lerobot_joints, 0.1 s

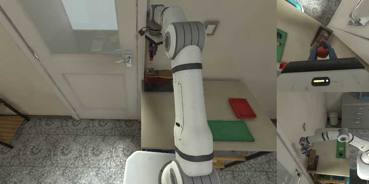R joints -10 44 60 1 75 -118, 727 126 349, 2 2 -100, 78 62 3, 33. Torso joints 594. Base. Head 5 50. Camera 1 156 820, 63 5 -77, 8 -100 0
{"j1.pos": -10.5, "j2.pos": 43.9, "j3.pos": 60.2, "j4.pos": 0.8, "j5.pos": 74.5, "j6.pos": -118.2, "grip.pos": 30, "t1.pos": 593.8, "forward.pos": 0.0, "left.pos": 0.0, "turn_left.pos": 0.0, "pan.pos": 4.6, "tilt.pos": 50.4}

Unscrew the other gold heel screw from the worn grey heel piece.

{"j1.pos": -10.6, "j2.pos": 43.4, "j3.pos": 61.3, "j4.pos": 0.5, "j5.pos": 73.6, "j6.pos": -87.0, "grip.pos": 21, "t1.pos": 593.9, "forward.pos": -0.3, "left.pos": 0.0, "turn_left.pos": 0.0, "pan.pos": 4.7, "tilt.pos": 50.3}
